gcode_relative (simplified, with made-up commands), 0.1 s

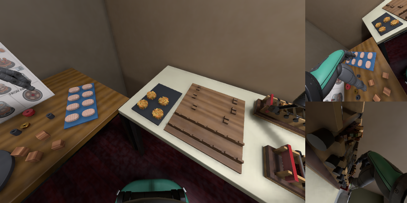R 329 -713 77, -57 -65 -51, 75 -66 1, 31, tips 15 15 124, 15 79 126, 6 43 74, -10 40 66, -22 39 60. L 346 394 220, 0 -1 -100, -90 43 0, 96, tips 15 12 123, 21 -106 124, 4 -106 125, -13 -107 122, -28 -104 102. Base. Camera 144 -3 422, 67 -2 -74, -3 -100 0

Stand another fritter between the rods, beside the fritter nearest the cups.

T1 G91 G1 X0.0 Y0.0 Z11.0 A0.0 B0.0 C0.0 S44.0
